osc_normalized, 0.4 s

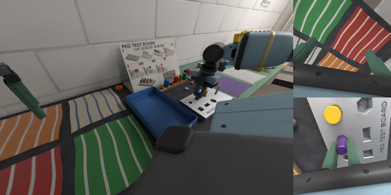R 229 -583 59, 0 -2 -100, -93 36 -1, 20. L 432 -2 239, 0 0 -100, 0 100 0, 110. Base. Head -54 37. Camera 198 -71 369, 46 -65 -60, -81 -58 0

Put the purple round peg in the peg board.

[0.000, 0.000, -0.036, 0.000, 0.000, 0.000, 1.00, 0.000, 0.000, 0.000, 0.000, 0.000, 0.000, -1.00, 0.000, 0.000, 0.000, 0.000, 0.000]
